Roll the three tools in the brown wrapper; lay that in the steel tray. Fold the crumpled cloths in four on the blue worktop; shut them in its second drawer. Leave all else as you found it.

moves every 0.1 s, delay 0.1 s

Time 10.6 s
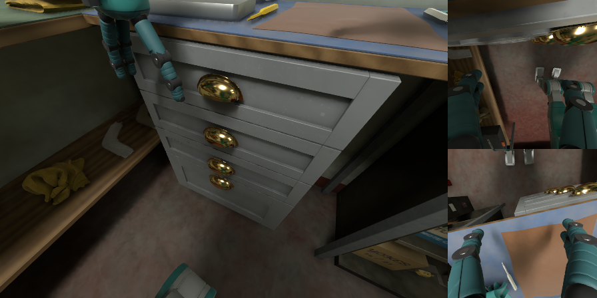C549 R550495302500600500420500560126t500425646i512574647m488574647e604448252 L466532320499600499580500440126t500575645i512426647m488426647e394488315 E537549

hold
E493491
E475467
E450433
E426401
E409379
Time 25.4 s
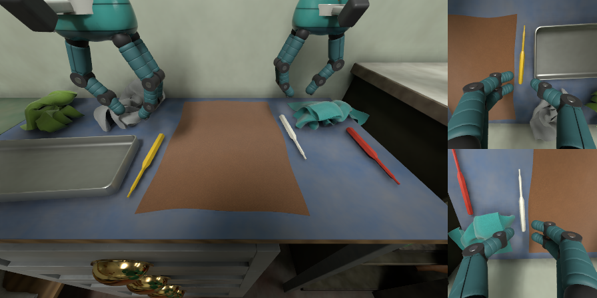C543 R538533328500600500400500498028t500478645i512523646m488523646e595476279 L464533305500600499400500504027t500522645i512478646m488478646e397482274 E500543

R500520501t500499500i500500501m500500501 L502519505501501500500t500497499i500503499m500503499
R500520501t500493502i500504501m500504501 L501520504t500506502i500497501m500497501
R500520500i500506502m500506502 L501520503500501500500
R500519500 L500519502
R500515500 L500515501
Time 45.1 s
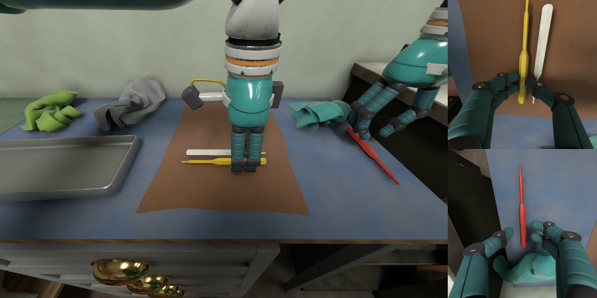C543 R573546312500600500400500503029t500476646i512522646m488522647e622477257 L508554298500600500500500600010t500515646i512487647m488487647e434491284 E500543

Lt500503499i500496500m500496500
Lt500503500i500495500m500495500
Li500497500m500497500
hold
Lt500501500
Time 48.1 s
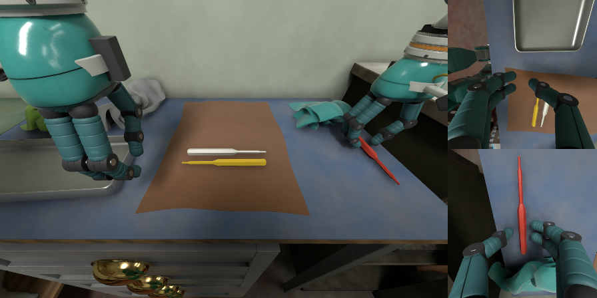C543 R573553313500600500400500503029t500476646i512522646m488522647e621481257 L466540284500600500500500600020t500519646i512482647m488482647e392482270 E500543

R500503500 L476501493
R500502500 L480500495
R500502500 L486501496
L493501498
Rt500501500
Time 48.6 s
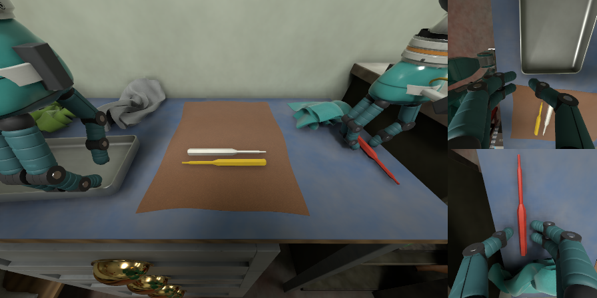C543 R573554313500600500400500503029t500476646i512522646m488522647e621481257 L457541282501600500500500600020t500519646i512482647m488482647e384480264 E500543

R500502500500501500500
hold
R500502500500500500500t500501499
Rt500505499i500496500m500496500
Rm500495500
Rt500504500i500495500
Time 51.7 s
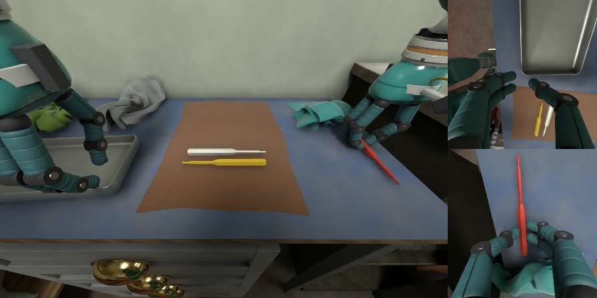C543 R573553313500600500400500503009t500488645i512513647m488514646e621481257 L457541282500600500500500600020t500519646i512482647m488482647e384480264 E500543

R500490500
R500491500
R500492500
R499495500
hold
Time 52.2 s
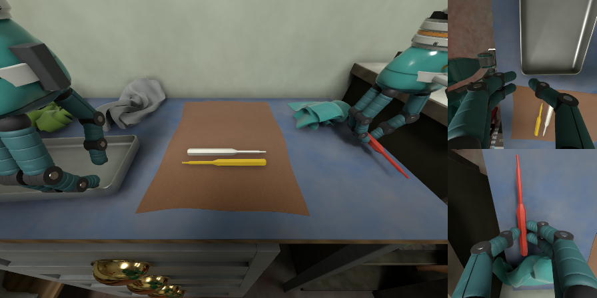C543 R573549313500600500400500503009t500488645i512513647m488514646e622479257 L457541282500600500500500600020t500519646i512482647m488482647e384480263 E500543

R500499500
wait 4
R500501500
hold
hold
hold
R495499499500497500500
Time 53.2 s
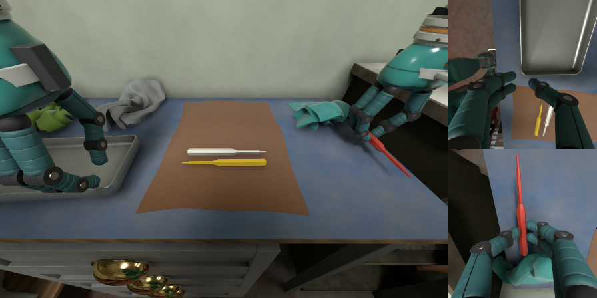C543 R573548313500600500400500503009t500488645i512513647m488514646e622478257 L457541282500600500500500600020t500519646i512482647m488482647e384480263 E500543

R490498497500494500500
R484496495500490500500
R480494494500486500500
R477493493500485500500
R477494493500485500500e492497509
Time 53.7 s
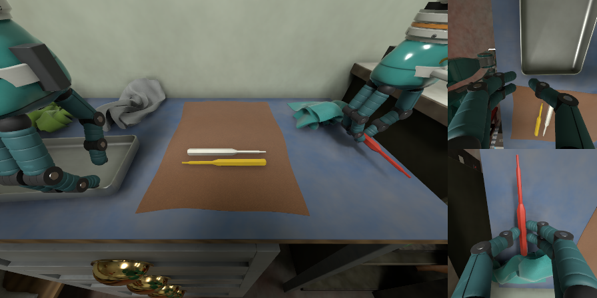C543 R567546311500600500401500489009t500488645i512513647m488514646e620479259 L457541282500600500500500600020t500519646i512482647m488482647e384480263 E500543

R477494493500485500500
R477494493500485500500
R476495493500484500500
R475497493500484500500
R474499492499485500500
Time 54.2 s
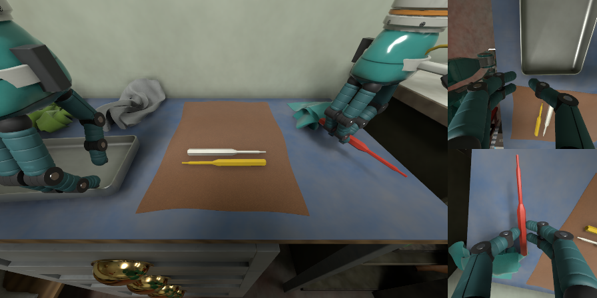C543 R554543307500600500408500461009t500488645i512513647m488514646e615478264 L457541282500600500500500600020t500519646i512482647m488482647e384480263 E500543

R474500492499485500500
R473501492500485501500
R473502492500485501500
R473502492500485500500
R473502493500485500500
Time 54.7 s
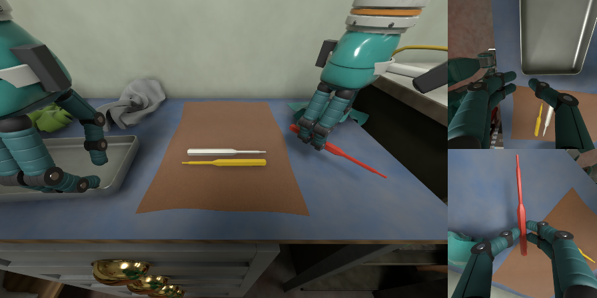C543 R538543302500600500425500434009t500488645i512513647m488514646e605481272 L457541282500600500500500600020t500519646i512482647m488482647e384480263 E500543

R473502493500485500500
R473502493500485500500
R473502492500485500500
R473502492500485500500
R473502492500485500500
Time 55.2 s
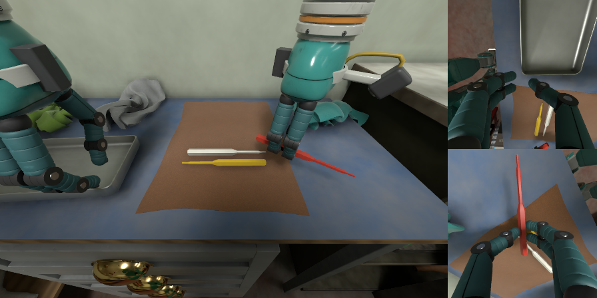C543 R525545299500600500444500417009t500488645i512513647m488514646e596483277 L457541282500600500500500600020t500519646i512482647m488482647e384480263 E500543

R473502493500485501500
R473502493500484501500
R473501492500484500500
R473501492500485500500
R473502492500485500500
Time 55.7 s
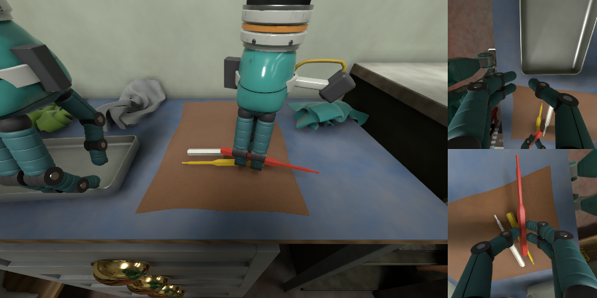C543 R509546294500600500473500404009t500488645i512513647m488514646e581485282 L457541282500600500500500600020t500519646i512482647m488482647e384480263 E500543

R473502493501485500500t500508497i500490496
R474502493501486500500
R480502494500489500500
R486501496500492501500
R493500498500496501500
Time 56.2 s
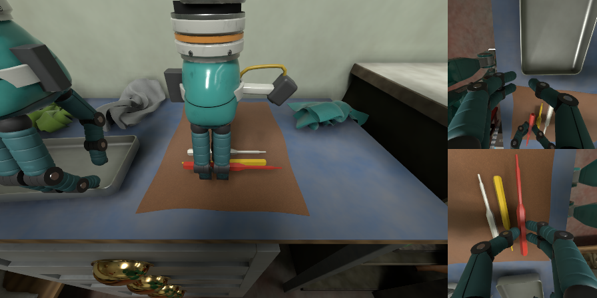C543 R496547290500600500497500400009t500487645i512513647m488513646e570485284 L457541282500600500500500600020t500519646i512482647m488482647e384480263 E500543

hold
hold
R500502500500500500500
R500504500
R500506501
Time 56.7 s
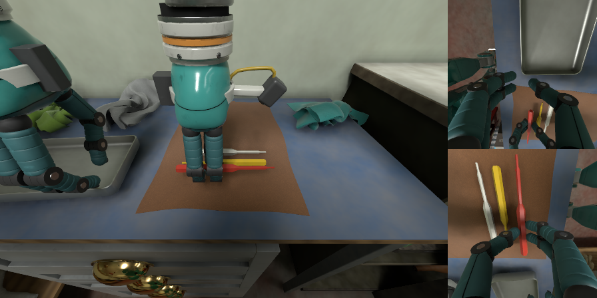C543 R495547290500600500499500400009t500487645i512513647m488513646e569486284 L457541282500600500500500600020t500519646i512482647m488482647e384480263 E500543

R500507501
R500507501
R500507501
R500508501
R500508501
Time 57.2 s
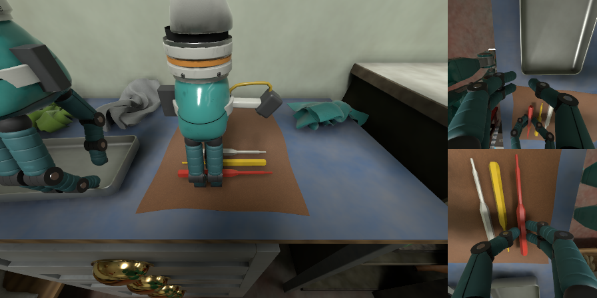C543 R495551291500600500499500400009t500487645i512513647m488513646e569487284 L457541282500600500500500600020t500519646i512482647m488482647e384480263 E500543

R500506500
R500504500
hold
R500501500
hold
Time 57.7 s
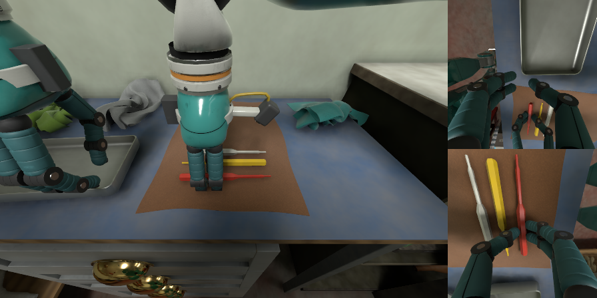C543 R495553291500600500499500400009t500487645i512513647m488513646e569489284 L457541282500600500500500600020t500519646i512482647m488482647e384480263 E500543

hold
Rt500506498i500493498m500495498
Rt500502499i500498499m500498499
Rt500499500i500501500m500501500
Rt500498500i500502500m500502500
Rt500497500i500503500m500504500
